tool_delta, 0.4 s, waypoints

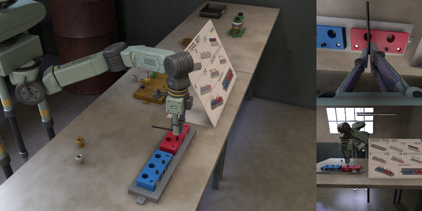R 56 671 838, 0 100 0, 34 0 94, 4. Base. Camera 767, -1 56 83, 100 1 0

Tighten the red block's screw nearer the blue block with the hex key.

R499498497500501403496 B500500500
